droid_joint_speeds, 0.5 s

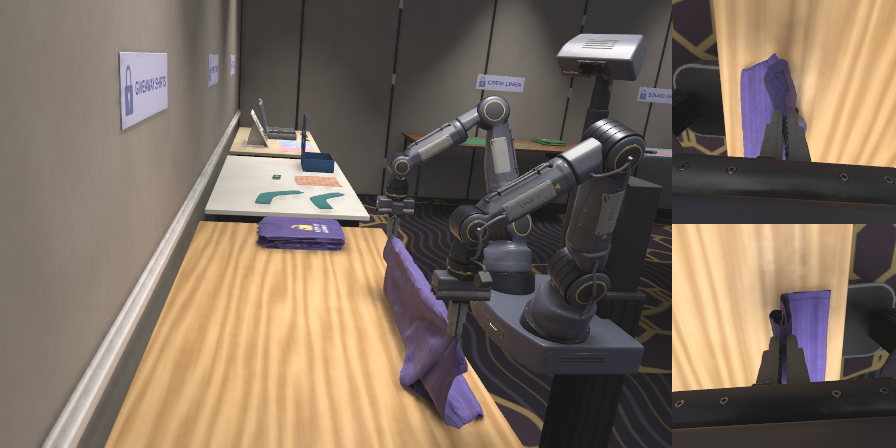R joints -19 12 -30 111 -17 56 88, 388 -301 210, 0 0 -100, -100 0 0, 5. L joints 3 11 -10 109 -21 58 88, 390 326 209, 0 0 -100, 100 -1 0, 3. Torso joints 516. Base. Camera 791 1324 718, -13 -95 -28, -99 11 8

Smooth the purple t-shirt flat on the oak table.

[-0.13, -0.41, 0.04, 0.13, -0.18, 0.30, 0.16, 0.94, -0.05, -0.36, 0.02, 0.13, -0.03, 0.24, 0.00, 1.00, 0.000, 0.000, 0.000, 0.000]
